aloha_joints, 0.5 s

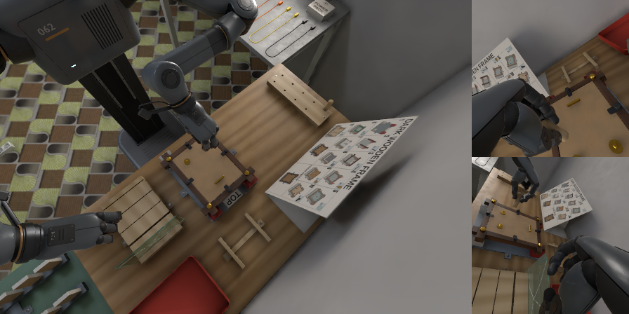R joints 67 95 -61 114 120 -54 -31, 541 -259 247, 1 1 -100, 49 87 1, 9, tips 17 28 108, 25 64 109, 6 44 75, -13 40 66. L joints 54 51 -62 132 33 -98 91, 502 62 177, 1 0 -100, -99 -16 -1, 9, tips 17 -34 123, 25 -58 124, 6 -59 125, -13 -42 57. Torso joints 658. Base. Camera 751 -66 805, -22 26 -94, 68 73 4
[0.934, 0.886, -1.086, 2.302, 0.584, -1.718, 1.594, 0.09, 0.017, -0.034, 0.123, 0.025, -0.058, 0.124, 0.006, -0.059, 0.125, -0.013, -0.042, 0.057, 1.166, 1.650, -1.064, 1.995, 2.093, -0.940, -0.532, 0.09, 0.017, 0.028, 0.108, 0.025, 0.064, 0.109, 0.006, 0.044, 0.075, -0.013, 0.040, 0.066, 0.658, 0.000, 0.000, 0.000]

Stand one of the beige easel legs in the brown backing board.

[0.991, 0.657, -1.243, 2.198, 0.494, -1.799, 1.739, 0.00, 0.019, -0.052, 0.117, 0.024, -0.051, 0.121, 0.006, -0.049, 0.120, -0.013, -0.041, 0.057, 1.168, 1.651, -1.062, 1.996, 2.094, -0.943, -0.530, 0.09, 0.017, 0.028, 0.108, 0.026, 0.064, 0.109, 0.006, 0.044, 0.075, -0.013, 0.041, 0.066, 0.656, 0.000, 0.000, 0.000]
